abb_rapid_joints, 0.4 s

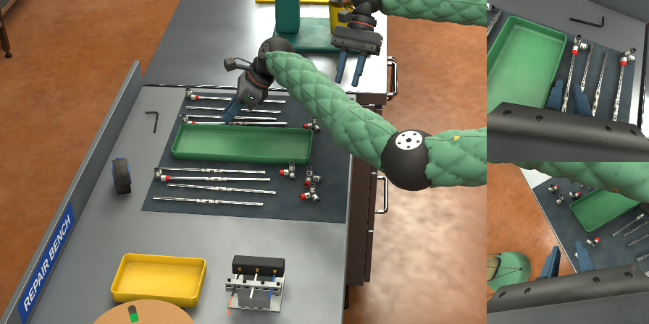R joints 80 -14 -66 44 -82 82 -63, 864 414 1024, -28 56 -78, 89 45 0, 30. L joints 73 43 -69 57 -139 74 66, 1063 628 917, 38 47 -80, 77 -64 0, 21. Torso joints 653. Camera -307 1536 1990, 66 -46 -60, -60 -80 -5
T_ROB_R: MoveAbsJ [79.9,-13.6,-66.1,43.8,-82.3,81.9,-63.4], vmax, fine, tool0;
T_ROB_R: g_MoveTo 30.5;
T_ROB_L: MoveAbsJ [73.4,43.3,-68.7,57.1,-139.3,74.3,66.4], vmax, fine, tool0;
T_ROB_L: g_MoveTo 20.8;
Set_torso [652.7];

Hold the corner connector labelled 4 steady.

T_ROB_L: MoveAbsJ [73.4,52.9,-68.4,73.3,-135.7,80.8,68.9], vmax, fine, tool0;
T_ROB_L: g_MoveTo 30.1;
